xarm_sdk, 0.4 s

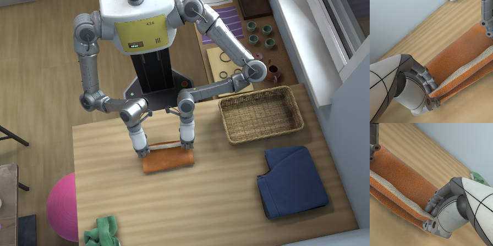R 553 -99 39, -1 2 -100, 100 4 -1, 18, tips 16 34 134, 25 68 135, 6 68 135, -12 68 131. L 556 94 39, -2 -2 -100, -99 11 2, 17, tips 16 -34 134, 25 -67 135, 7 -67 135, -11 -68 131. Base. Camera 1074 49 1534, -38 4 -92, 19 98 -4
right.set_servo_cartesian([552.5, -98.7, 39.4, -179.3, -1.2, 92.4])
right.set_gripper_position(144)
right.move_thumb(15.8, 33.8, 134.2)
right.move_index(24.8, 67.6, 135.1)
right.move_middle(6.1, 67.6, 135.3)
right.move_ring(-11.8, 68.4, 131.3)
left.set_servo_cartesian([556.5, 94.1, 38.6, 179.0, -1.4, -96.5])
left.set_gripper_position(141)
left.move_thumb(15.8, -33.8, 134.1)
left.move_index(25.1, -67.1, 135.0)
left.move_middle(6.6, -67.3, 135.2)
left.move_ring(-11.0, -67.8, 131.2)
base.move(0.0, 0.0, 0.0)

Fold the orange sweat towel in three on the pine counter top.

right.set_servo_cartesian([547.2, -99.0, 39.8, -178.1, -1.1, 92.4])
right.set_gripper_position(286)
right.move_thumb(14.6, 23.4, 134.3)
right.move_index(24.7, 78.0, 135.3)
right.move_middle(6.1, 78.2, 135.4)
right.move_ring(-11.8, 78.6, 131.3)
left.set_servo_cartesian([552.7, 95.2, 39.9, 178.2, -1.4, -96.5])
left.set_gripper_position(313)
left.move_thumb(13.5, -21.7, 134.1)
left.move_index(25.1, -79.4, 134.9)
left.move_middle(6.6, -79.7, 135.2)
left.move_ring(-11.1, -80.1, 131.2)
base.move(0.2, 0.0, 0.0)
